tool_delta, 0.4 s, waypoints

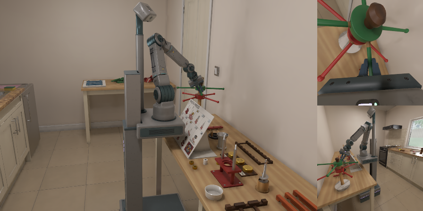R 343 474 2001, 50 84 20, 87 -48 -11, 11. Base. Camera 760, 0 29 96, 100 -1 0

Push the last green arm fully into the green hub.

R504499500549500512489 B500500500
